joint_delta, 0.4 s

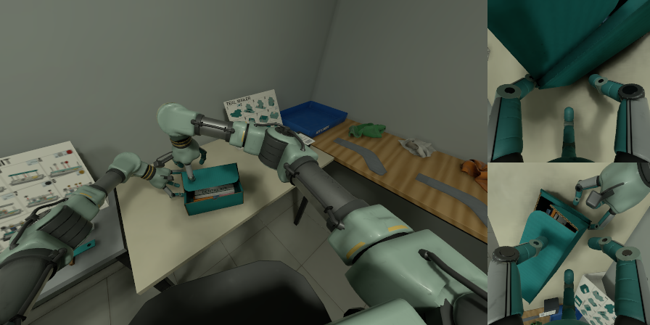R joints 86 1 -76 72 107 -118 106, 598 53 1001, 27 0 -96, 96 1 27, 70, tips 0 -45 147, 36 21 146, -37 22 147. L joints 68 22 -69 42 126 -79 22, 671 127 840, 12 -60 -79, -97 8 -21, 71, tips 0 43 147, 37 -22 146, -38 -21 147. Torso joints 372. Base. Camera 109 -20 1415, 74 -19 -65, -25 -97 0

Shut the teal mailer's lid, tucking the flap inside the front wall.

R473487501453493513461499t500503500i500500500m500500499 L500499500498500499499499t500500500i500501500m500500500 B500500500
